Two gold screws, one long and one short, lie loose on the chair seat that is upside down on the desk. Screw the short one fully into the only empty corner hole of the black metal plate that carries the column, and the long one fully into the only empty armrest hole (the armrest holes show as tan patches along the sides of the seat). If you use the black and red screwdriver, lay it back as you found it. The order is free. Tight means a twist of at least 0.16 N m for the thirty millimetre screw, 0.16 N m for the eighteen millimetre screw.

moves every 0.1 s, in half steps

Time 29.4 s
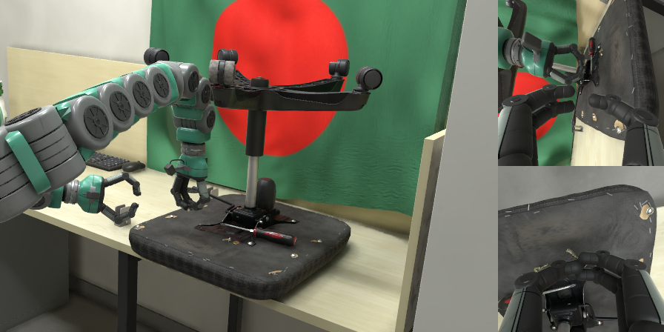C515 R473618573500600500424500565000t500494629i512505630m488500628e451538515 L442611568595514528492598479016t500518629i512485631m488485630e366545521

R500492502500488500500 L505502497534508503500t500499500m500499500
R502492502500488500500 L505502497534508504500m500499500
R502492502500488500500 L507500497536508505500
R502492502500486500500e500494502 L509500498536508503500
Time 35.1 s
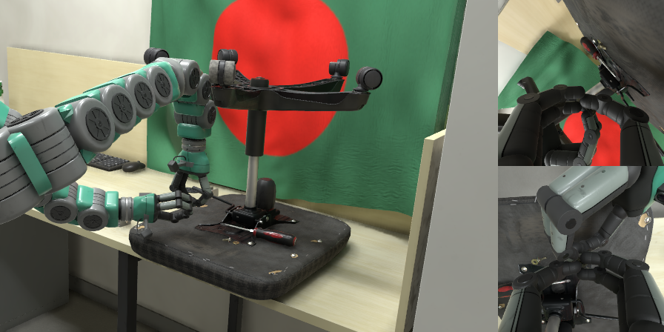C515 R473615574500600500416500555000t500491629i512507630m488502628e452537515 L475615568598500522486574566000t500507629i512497630m488494630e378566525

Rt500487500i500512500m500514502
Rt500491500i500509500 Li500501500m500503499
Rt500498499i500503500 Lt500498499
Ri500499500
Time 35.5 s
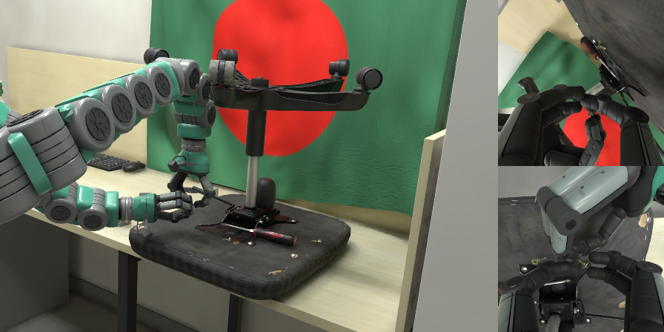C515 R473615574500600500416500555020t500480629i512518630m488515630e452537515 L475615568598500522486574566000t500508629i512497630m488495630e378566525

Rt500502500
R500498500 Li500501499
R500494500
R500488500
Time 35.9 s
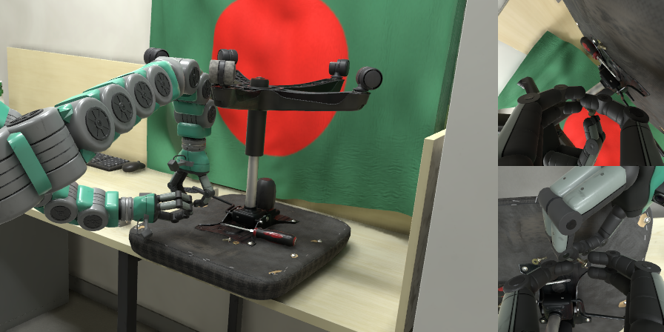C515 R473614574500600500416500555017t500482629i512517630m488516630e452537515 L475615568598500522486574566000t500508629i512497629m488495630e378566525

R500478500e491478502
R500470500e484464507
R500462500e487462506
R498468500
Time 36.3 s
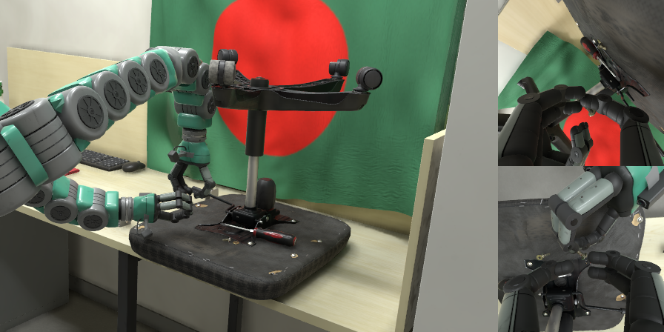C515 R473608574500600500416500555017t500482629i512516630m488516630e450531516 L475615568598500522486574566000t500508629i512497629m488495630e378566525

hold
hold
R500500500
R500500500
R500500500 L500500502508500502500
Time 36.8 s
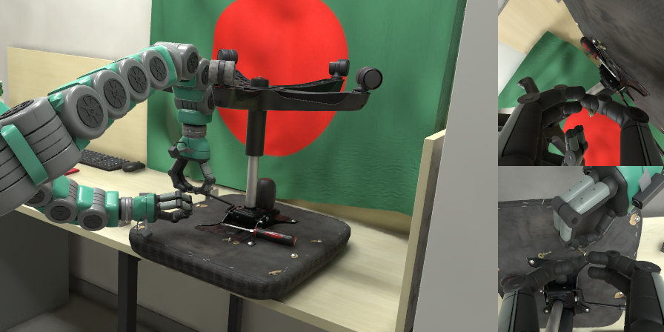C515 R473607574500600500416500555017t500482629i512516630m488516630e450530516 L475615568598500522486574566000t500508629i512497629m488495630e378566525

R500498498 L500500502522500504500
R498494498 L497498504531500506500
R499492496 L497498504535500507500
R499492496 L497498504537500509500
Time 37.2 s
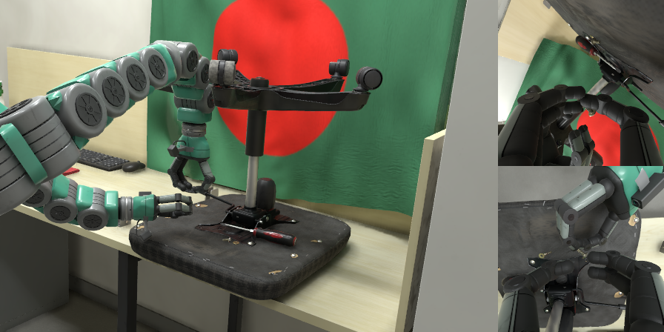C515 R473606573500600500416500555017t500482629i512516630m488516630e450529515 L475615568598499522483559579000t500508629i512497629m488495630e377567525

R501492496 L499500504537500509500
R501494496 L499498504537500507500
R501494496 L497500504537500507500
R498494498 L497500504537500509500
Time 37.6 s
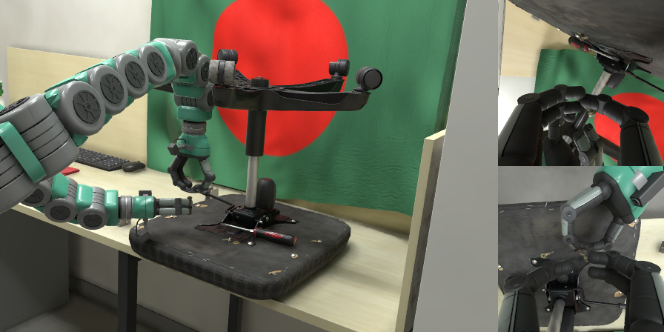C515 R473604572500600500416500555017t500482629i512516630m488516630e449528515 L475614569598499521480532593000t500508629i512497629m488495630e376567526

L497500504535498509500
L497500504535498507500
L497500506535500507500e503494505
L497498506537500509500e504492509
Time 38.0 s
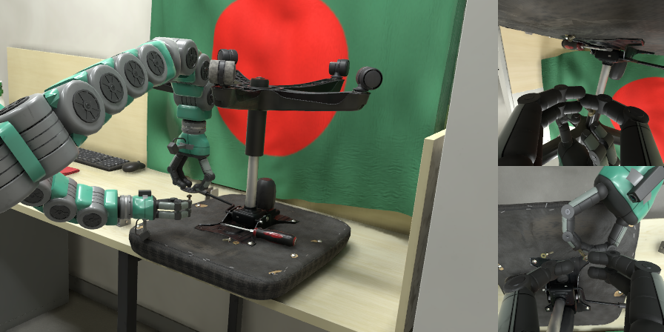C515 R473604572500600500416500555017t500482629i512516630m488516630e449527515 L474614570598499522478506597000t500508629i512497629m488495630e376567526

L499498504537500509500e501494504
R500500500 L500496502537500507500
L499498504535500507500
L497498504535500507500
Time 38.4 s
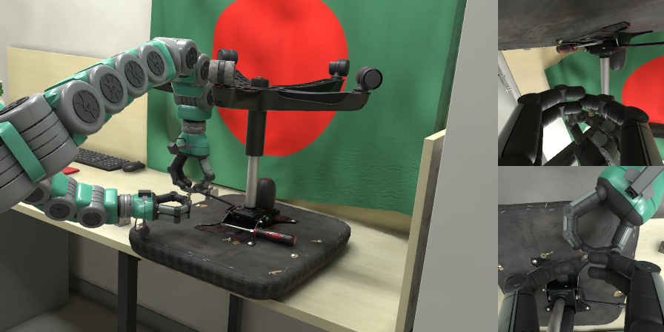C515 R473604573500600500416500555017t500482629i512516630m488516630e449528515 L474614571598499522478483596000t500508629i512497629m488495630e376567527

L497500504537500509500
L498500502537500509500
L499500504535500507500
L499500504535500507500
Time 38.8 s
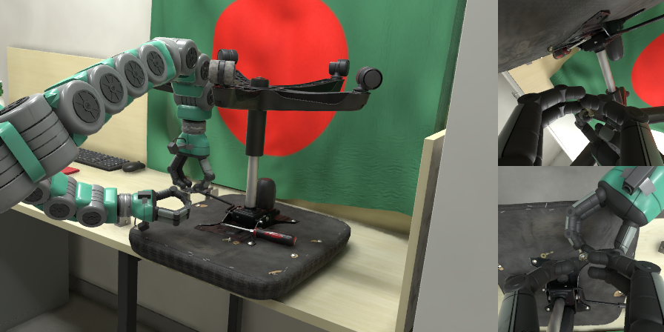C515 R473604573500600500416500555017t500482629i512516630m488516630e449528515 L474614571598499522480458588000t500508629i512497629m488495630e375567527

L497500504537500509500e503494505
L497498504537500509500e507490503
L497498504537498507500
R500500500 L500498502527500505500
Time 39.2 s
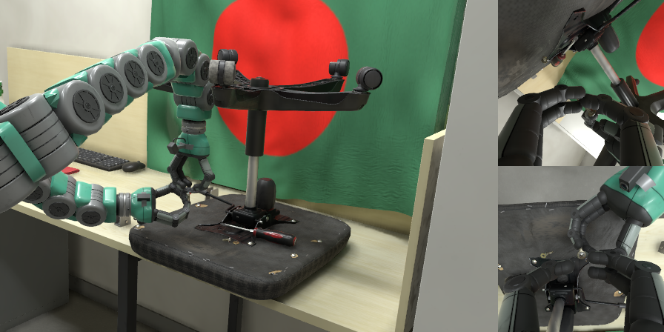C515 R473604573500600500416500555017t500482629i512516630m488516630e449528515 L473614572598499522483433572000t500508629i512497629m488495630e375566528

L500498500514500503500
hold
Lt500498500m500503498
R500500500 L500500500500500500500
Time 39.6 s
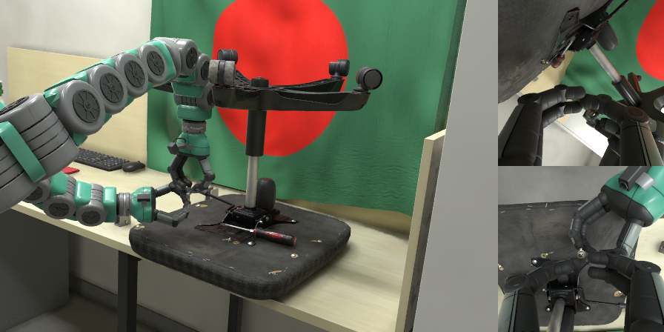C515 R473604572500600500416500555017t500482629i512516630m488516630e449527515 L473613572598499522484430570000t500507629i512497629m488495630e375566528

R500500498500520500500
R503498496500556500500
R503498496500588500500
R503500496500602500500
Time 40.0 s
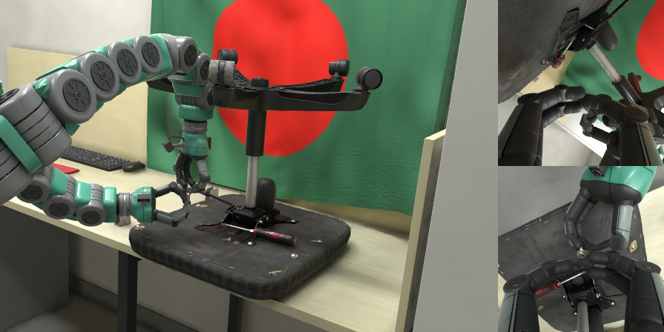C515 R474604572500600500440500580017t500482629i512516630m488516630e446523516 L473613572598499522484430570000t500507629i512497629m488495631e375566528

R501500496500606500500
R501502494500608500500
R501502494500606500500
R499504494498606500500
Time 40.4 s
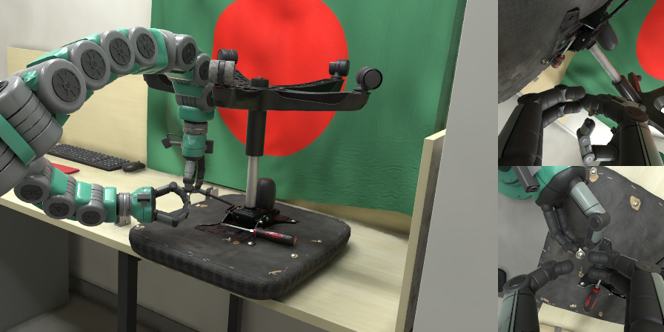C515 R474604571499600500520500598017t500482629i512516630m488516630e444519517 L473613572598499522484430570000t500507629i512497629m488495631e375566528

R499504496498598500500
R496508497500586498500
R499510496500562498500
R498512498500530500500
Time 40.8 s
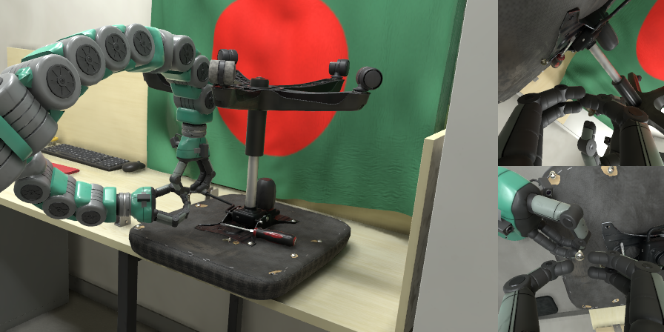C515 R473606570500600500567500574017t500482629i512516630m488516630e442517518 L473613572598499522484430570000t500507629i512497629m488495631e375566528

R500512500
R500510500500500500500
R500508500
R500506500
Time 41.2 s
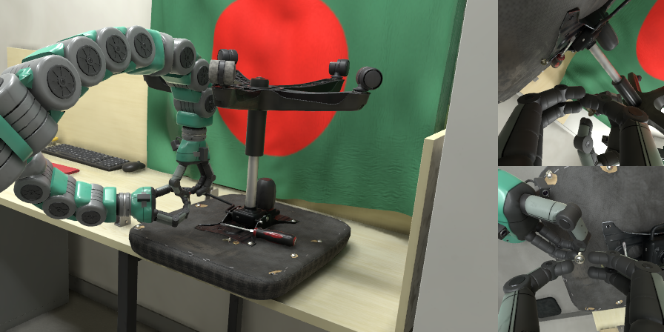C515 R473608570500600500568500573017t500482629i512516630m488516630e442518518 L473613572598499522484430570000t500507629i512497629m488495631e375566528

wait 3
R498500500
Rt500503500i500498500m500497500
R498500500t500505500i500495500m500495500
hold
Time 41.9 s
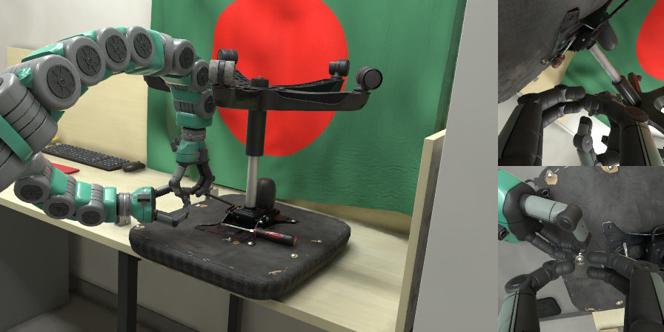C515 R473608570500600500568500574013t500485629i512515630m488514630e442518518 L473613572598499522484430570000t500507629i512497629m488495631e375566528

Rt500504500i500495500m500495500
Rt500503500i500495500m500495500
Rt500498500i500501500m500495500
Ri500501500m500495500
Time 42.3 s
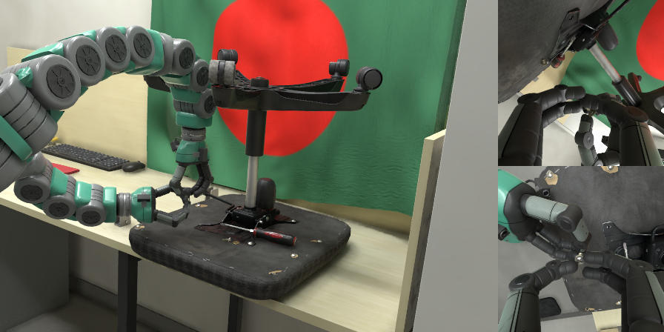C515 R473608570500600500568500574006t500487630i512511631m488508631e442518518 L473613572598499522484430570000t500507629i512497629m488495631e375566528

Rt500501499i500498499m500500499
Rt500504498i500496499m500500499
Rt500505498i500495498m500500499
Rt500503499i500497499
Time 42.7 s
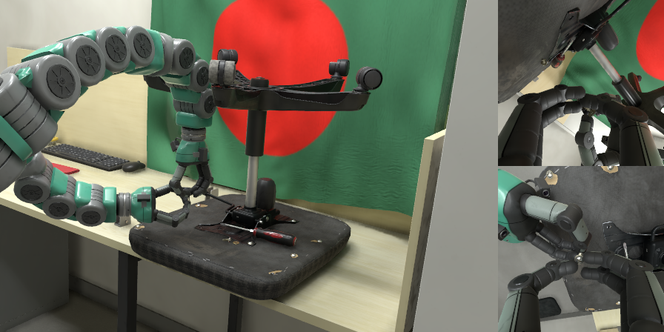C515 R473608570500600500568500574004t500487629i512511631m488507630e442518518 L473613572598499522484430570000t500507629i512497629m488495631e375566528

Ri500497499
Ri500497499
Rt500501500
Rt500502500m500499500
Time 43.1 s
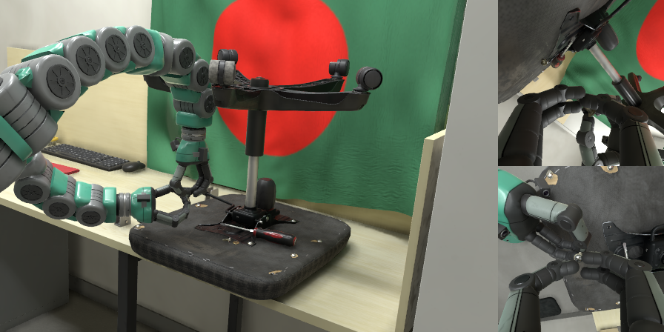C515 R473608570500600500568500574002t500489628i512509630m488506630e442518518 L473613572598499522484430570000t500507629i512497629m488494631e375566528

hold
hold
Rt500501500i500499500
Rt500499500i500499500m500501500
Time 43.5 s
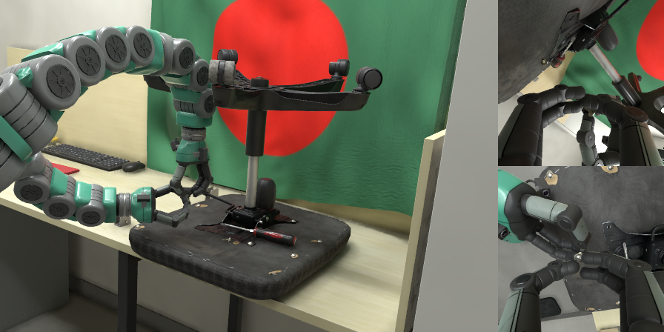C515 R473608570500600500568500574001t500490629i512509630m488506630e442518518 L473614572598499522484430570000t500507629i512497629m488494631e375566528

Ri500501500m500502500
Rt500498500i500502500m500503500
Rt500497500i500503500m500503500
Rt500496500i500504500m500503500
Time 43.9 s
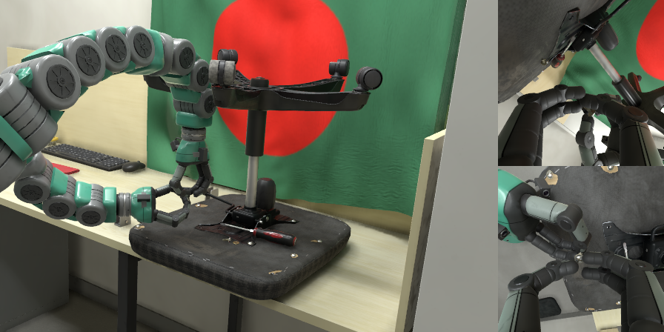C515 R473608570500600500568500574004t500488628i512510630m488508629e442518518 L473613572598499522484430570000t500507629i512497629m488494631e375566528

Rt500495500i500504500m500503500
hold
Rt500499501m500504501
Ri500501501m500504501
